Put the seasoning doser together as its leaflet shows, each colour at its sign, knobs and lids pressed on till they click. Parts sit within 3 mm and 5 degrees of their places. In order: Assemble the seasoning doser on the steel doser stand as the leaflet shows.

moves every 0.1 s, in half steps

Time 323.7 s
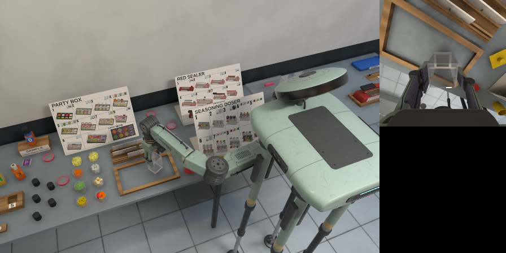C547 R456802487500600500566500576056e527755434

R502446504e502468508
R514456518498502499500e501468510
R528466539498504496500
R542474557496506495500
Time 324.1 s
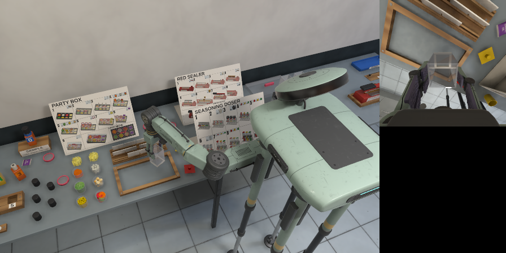C547 R460793493502600499567500574056e527749436

R546478562494508494500
R538484552496506495500
R526490535498504496500
R512496515e497492508
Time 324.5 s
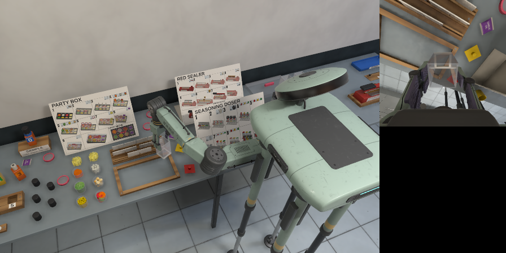C547 R467790502504600496570500572056e525747440

Re501492503
hold
hold
hold
B497497500
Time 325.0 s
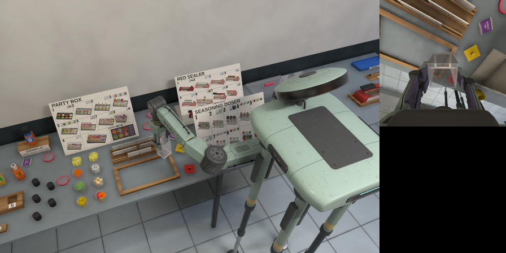C547 R467790502505600496570500572056e525746441

B493490500
B488481500
B484474500
B480469500
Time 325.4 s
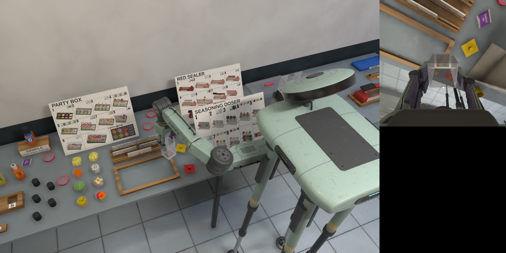C547 R475790501505600496570500572056e533746439

B478465500
B476461500
B474459500
B474459500
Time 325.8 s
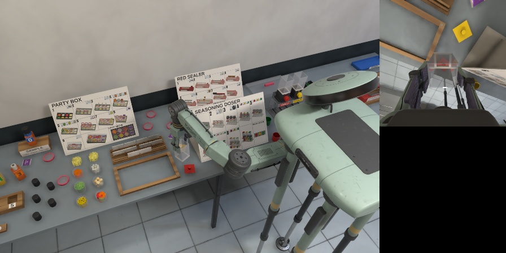C547 R493791497505600496570500572056e552746435

B476463500
B478466500
B480470499
B484476499
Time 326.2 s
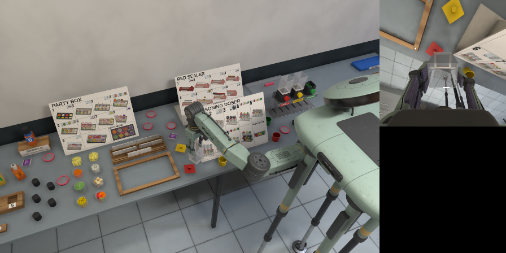C547 R511790493505600496570500572056e569746431

B489483500
B494490501
hold
hold
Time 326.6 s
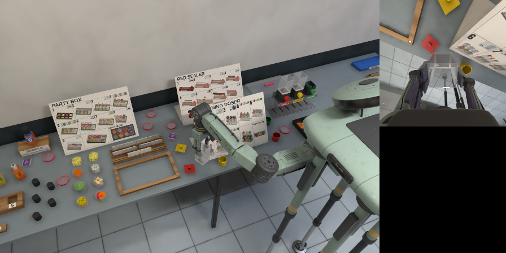C547 R517790492505600496570500572056e575746430

hold
hold
hold
R521496508500502500500
